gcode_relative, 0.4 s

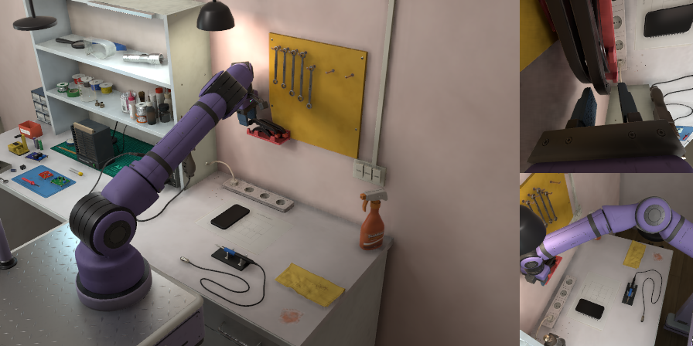R 1023 144 323, 15 1 -99, -99 -4 -15, 36. Camera -347 -1043 1167, 66 55 -51, 63 -78 -1

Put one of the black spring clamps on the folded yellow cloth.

G91 G1 X1.1 Y-2.6 Z-4.4
